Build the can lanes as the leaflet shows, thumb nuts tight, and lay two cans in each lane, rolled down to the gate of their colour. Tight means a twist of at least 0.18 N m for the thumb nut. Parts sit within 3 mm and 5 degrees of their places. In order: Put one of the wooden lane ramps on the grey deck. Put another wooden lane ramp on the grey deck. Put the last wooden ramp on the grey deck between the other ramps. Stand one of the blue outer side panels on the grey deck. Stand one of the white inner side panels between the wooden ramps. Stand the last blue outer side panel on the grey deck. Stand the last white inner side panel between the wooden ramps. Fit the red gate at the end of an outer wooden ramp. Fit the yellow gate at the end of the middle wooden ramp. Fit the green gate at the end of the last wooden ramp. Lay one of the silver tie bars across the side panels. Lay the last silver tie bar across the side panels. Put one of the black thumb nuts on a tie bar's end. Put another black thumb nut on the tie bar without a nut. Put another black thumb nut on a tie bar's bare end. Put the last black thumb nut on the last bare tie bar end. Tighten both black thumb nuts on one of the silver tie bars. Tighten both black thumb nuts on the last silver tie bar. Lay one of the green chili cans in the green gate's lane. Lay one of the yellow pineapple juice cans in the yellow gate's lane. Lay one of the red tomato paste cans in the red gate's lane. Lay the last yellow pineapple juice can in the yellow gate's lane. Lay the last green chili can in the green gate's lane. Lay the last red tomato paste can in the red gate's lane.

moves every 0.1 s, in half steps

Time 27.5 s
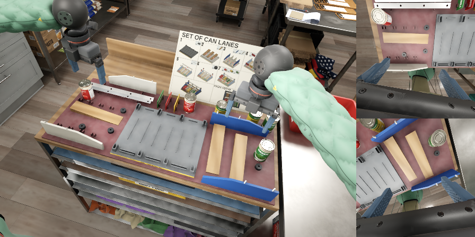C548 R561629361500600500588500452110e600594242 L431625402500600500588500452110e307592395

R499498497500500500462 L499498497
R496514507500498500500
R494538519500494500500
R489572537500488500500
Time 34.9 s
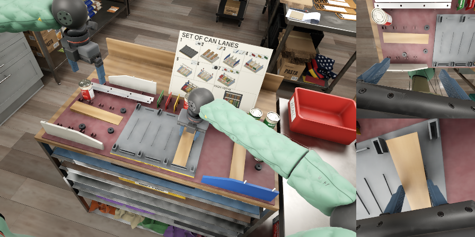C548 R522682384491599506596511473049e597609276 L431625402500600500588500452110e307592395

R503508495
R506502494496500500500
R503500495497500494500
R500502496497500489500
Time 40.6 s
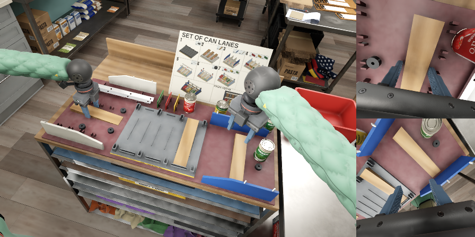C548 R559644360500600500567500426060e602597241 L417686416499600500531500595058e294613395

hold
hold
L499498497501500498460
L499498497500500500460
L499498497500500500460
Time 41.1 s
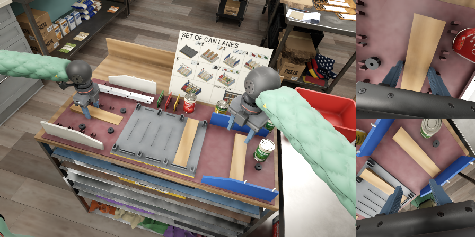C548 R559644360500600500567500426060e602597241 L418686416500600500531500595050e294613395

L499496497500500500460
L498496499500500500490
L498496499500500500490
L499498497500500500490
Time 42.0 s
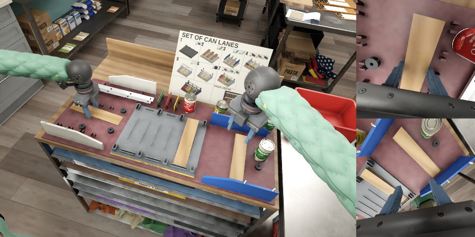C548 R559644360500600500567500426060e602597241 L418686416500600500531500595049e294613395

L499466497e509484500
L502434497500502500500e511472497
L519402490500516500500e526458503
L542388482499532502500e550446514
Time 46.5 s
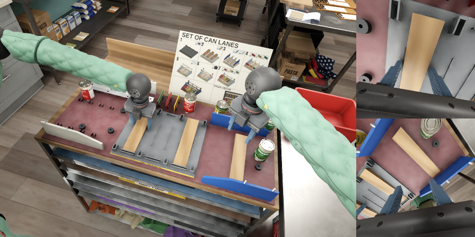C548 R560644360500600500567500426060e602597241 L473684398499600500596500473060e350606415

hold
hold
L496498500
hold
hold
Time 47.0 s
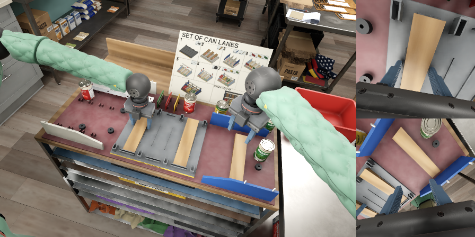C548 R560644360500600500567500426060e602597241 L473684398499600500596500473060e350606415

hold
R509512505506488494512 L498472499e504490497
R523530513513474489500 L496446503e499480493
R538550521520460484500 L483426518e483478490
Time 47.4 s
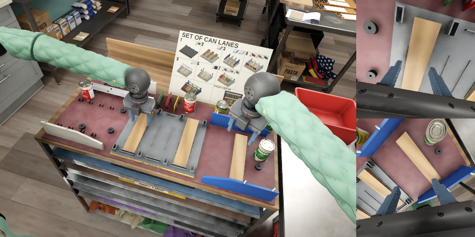C548 R563649362504600506576501435072e602599240 L473677399500600500596500473060e349603414

R548560529527448481500 L468422537e465484490
R545564530529446482500 L450422561500498500500e449492488
R538554526527454485500 L438432578e441500488
R528538520520466488500 L432438586e441504488
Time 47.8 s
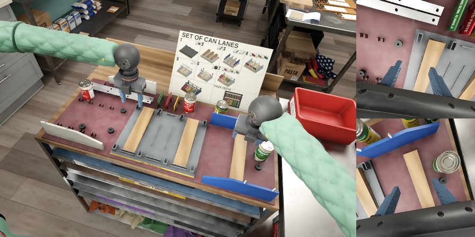C548 R572661368510596527594501465072e606609234 L462662412500600500596500473060e337600410

R517524514515476494500 L432442586e445506488
R508512507508488498500 L430440589500498500500e452506487
L434442587e460506489
L438446578e468506491
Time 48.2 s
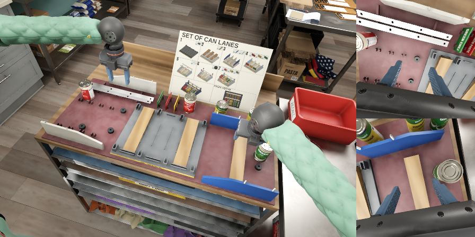C548 R574664370509594533596500473072e607613231 L448650431500600499597500474060e324601407

L448454565e479502493
L458464550e489500496
L473476533
L487488516
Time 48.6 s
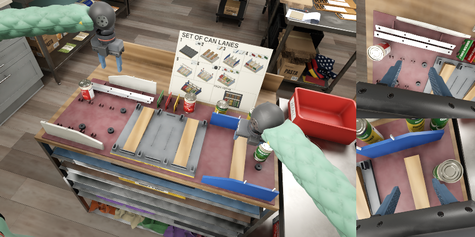C548 R574664370509594533596500473072e607613231 L440644440500600499597500474060e319601404

L495494504
hold
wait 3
L499498497
R497496498 L500498496
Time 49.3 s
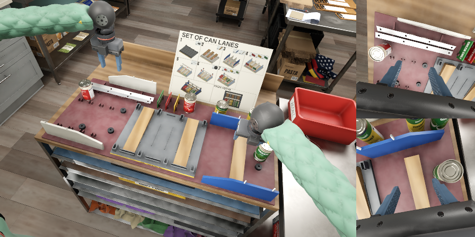C548 R574664370509594533596500473072e607613231 L440644440500600500597500474060e319600404

hold
hold
hold
R491502479
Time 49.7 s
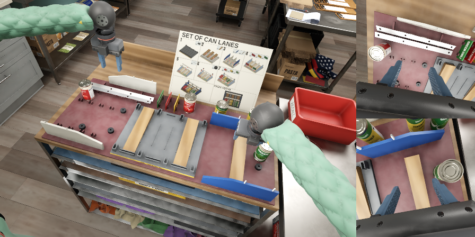C548 R574664369509594533596500473072e607613231 L440644440500600500597500474060e319600404

R486510463
R490520469
R496530486
R499534502
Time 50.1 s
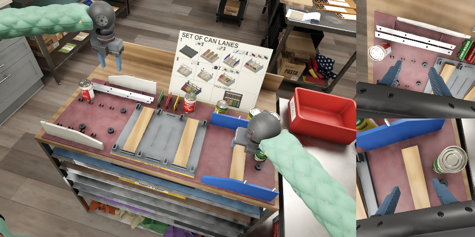C548 R572668364509594533596500473072e608616226 L440644440500600500597500474060e319600404

R501530507
R500526509
R501522507501498498500
R501520507e500502521
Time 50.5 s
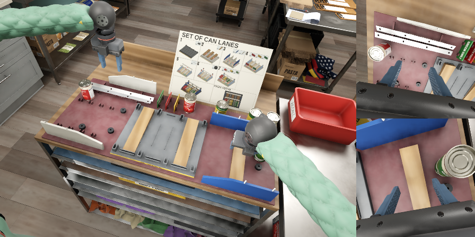C548 R573675366509594533596500473072e608618228 L440644440500600499597500474060e319600404

R500522504500500500500e500500521
R501522507
R501522507
R501522507
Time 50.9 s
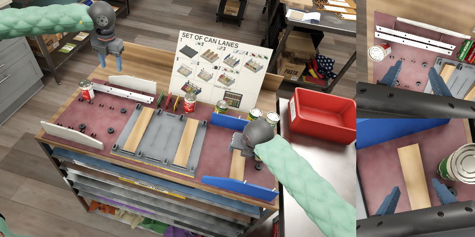C548 R573681368509594533596500473072e608618230 L440644440500600500597500474060e319601404

R501522507
R501520507
R502518505
R501510503
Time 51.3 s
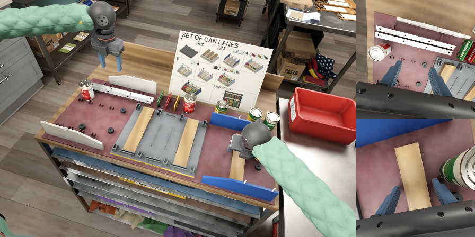C548 R574686370509594533596500473072e609620232 L440644440500600500597500474060e319601404

hold
hold
R498496499500500500460
R498496499500500500460
R498496499500500500460 L498498499
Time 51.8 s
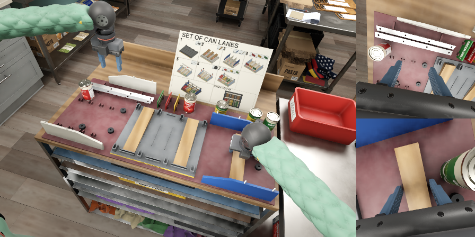C548 R574686370509594533596500473050e609620232 L440644440500600500597500474060e319601404

R499496497500500500460
R498496499500500500490
R498496499501500498490
R498496499501500498490
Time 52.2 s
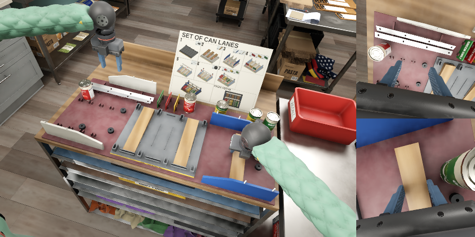C548 R574686370509594533596500473049e609620232 L440644440500600500597500474060e319601404

R499498497500500500500
hold
hold
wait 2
R498472499
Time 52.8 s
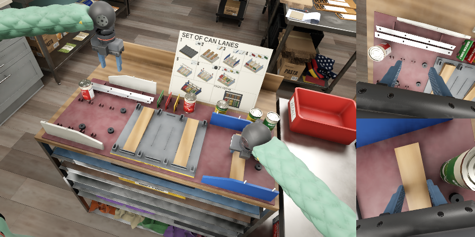C548 R574686370509594533596500473049e609621232 L440644440500600500597500474060e319601404

R498442499e496478507
R497410498e493468508
R497392498e492466510
R491398500e492468514
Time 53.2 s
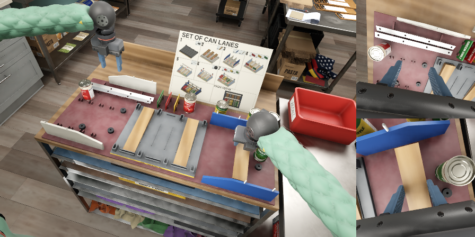C548 R574670370509594533596500473049e608615231 L440644440500600500597500474060e319600404

R482416504e493472521
R456442514502500501500e491472536
R426462525503500502500e490472554
R398484535503500504500e489472574
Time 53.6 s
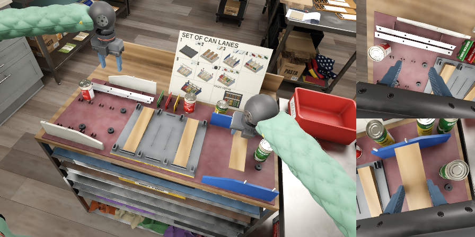C548 R565657373508594534596501473049e606608236 L440644440500600500597500474060e319601404

R383496538503500504500e487472582
R376504538504500505500e482476591
R376504538504500505500e480480594
R381506537504500505500e474478596
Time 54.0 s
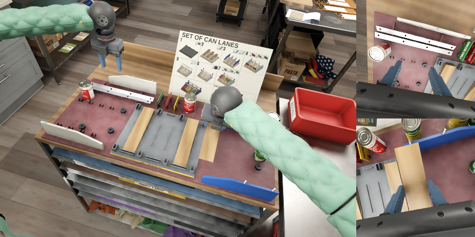C548 R541658381506593536596504473049e602602252 L440644440500600499597500474060e319601404

R377506539504498505500e470478600
R378506538504498505500e466482602
R378506538504500505500e463484603
R392506534504500505500e462488593
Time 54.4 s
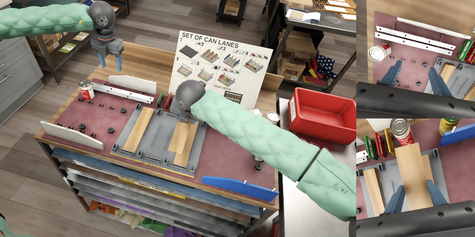C548 R518659388503592538596507473049e594596272 L440644440500600499597500474060e319600404

R408504529504500505500e464492581
R431502521
R455498511
R478498502
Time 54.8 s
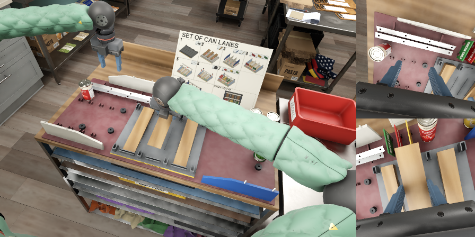C548 R499661394502592540596510473049e588594284 L440644440500600499597500474060e319600404

hold
hold
hold
hold
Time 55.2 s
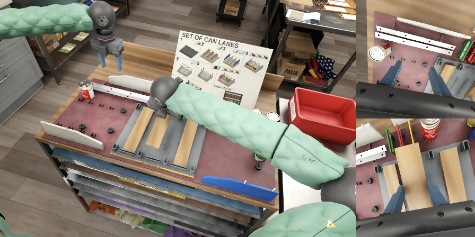C548 R498661394501592540596510473049e587594285 L440644440500600499597500474060e319600404

hold
R502498497
R504498497
hold
R502496497
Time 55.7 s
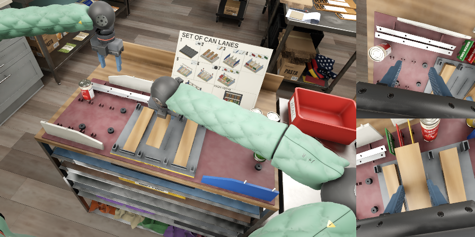C548 R498661394501592540596510473049e587594285 L440644440500600499597500474060e319600404

hold
hold
R501528498502500501500
R501562498
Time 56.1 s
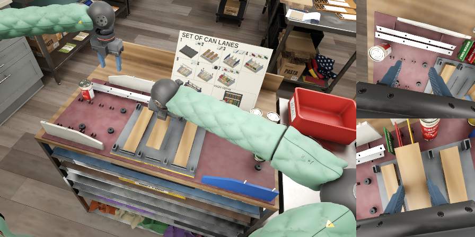C548 R498665394501592540596511473049e588595285 L440644440500600500597500474060e319600404

R502578497e503538523
R502572497
R500552496
R498528495
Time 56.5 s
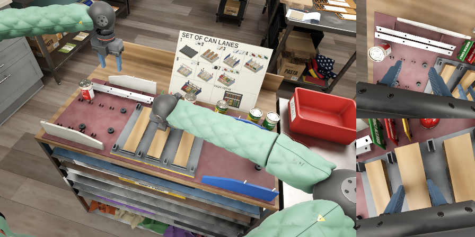C548 R499679394501591540596511473049e589602288 L440644440500600499597500474060e319601404

R498510492
R499504490
R501506494495500502500
R500512496492500502500
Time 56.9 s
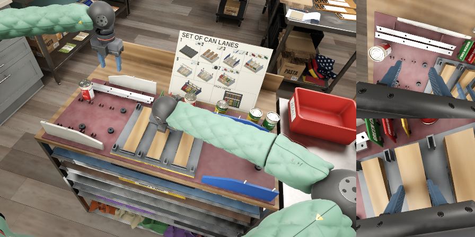C548 R498681394500593538596511473049e589603289 L440644440500600499597500474060e319600404

R503508495494500503500
R506502494497500501500
R506500494497498494500
R503502495495500488500
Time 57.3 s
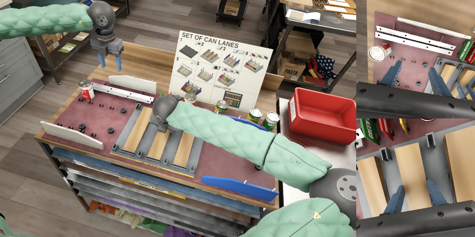C548 R499683394502593536596508473049e589604290 L440644440500600500597500474060e319600404

R500504496494500485500
R500504496496500486500
R500502496498500492500
hold
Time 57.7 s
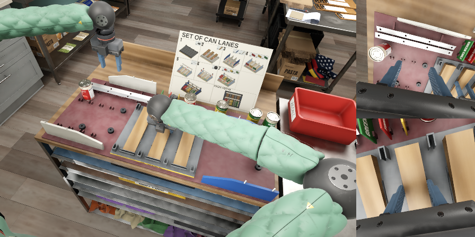C548 R498683394509594533596500473049e585600294 L440644440500600499597500474060e319600404

R503500495
hold
R503500495500500500511
hold
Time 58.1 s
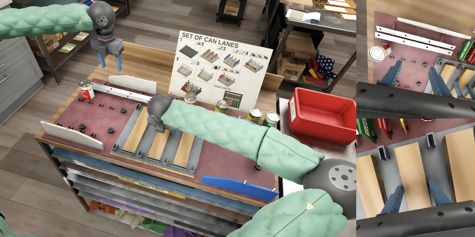C548 R499684393509594533596501473060e586601294 L440644440500600499597500474060e319600404

R502498497
hold
hold
hold
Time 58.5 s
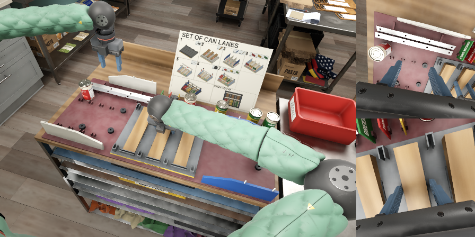C548 R499684393509594533596501473060e586601294 L440644440500600499597500474060e319600404

R499496497
hold
R499496497
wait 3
R501470498
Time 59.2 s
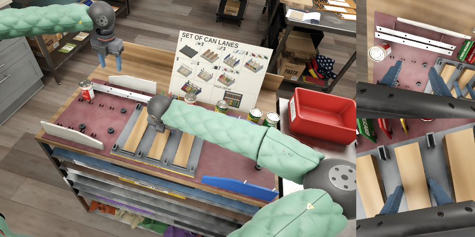C548 R499683393509594533596500473060e585601294 L440644440500600499597500474060e319600404

R505444498498504499470e494476494
R532430500497518501500e495470484
R564434501494536503500e501476478
R601448503489554508500e510490474
